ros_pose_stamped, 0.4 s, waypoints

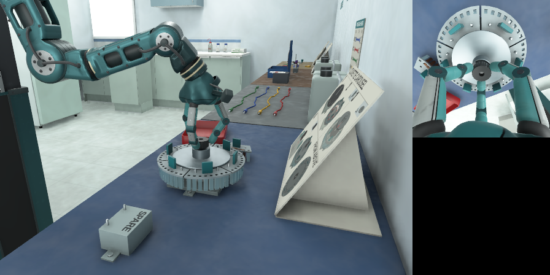R 471 178 108, 0 0 -100, -81 -59 0, 36, tips 0 -26 150, 24 14 152, -21 12 152. Camera 797 -429 350, -43 84 -33, 89 45 0
pose: {position: {x: 0.4714, y: 0.1778, z: 0.1082}, orientation: {x: 0.890, y: -0.455, z: 0.000, w: 0.001}}
gripper: {position: 0.0357}
thumb: {thumb_x: 0.0000, thumb_y: -0.0263, thumb_z: 0.1500}
index: {index_x: 0.0238, index_y: 0.0137, index_z: 0.1523}
middle: {middle_x: -0.0213, middle_y: 0.0123, middle_z: 0.1523}

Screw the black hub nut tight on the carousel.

pose: {position: {x: 0.4713, y: 0.1777, z: 0.1078}, orientation: {x: 0.996, y: -0.093, z: 0.000, w: 0.003}}
gripper: {position: 0.0402}
thumb: {thumb_x: 0.0000, thumb_y: -0.0303, thumb_z: 0.1520}
index: {index_x: 0.0258, index_y: 0.0147, index_z: 0.1514}
middle: {middle_x: -0.0196, middle_y: 0.0111, middle_z: 0.1524}
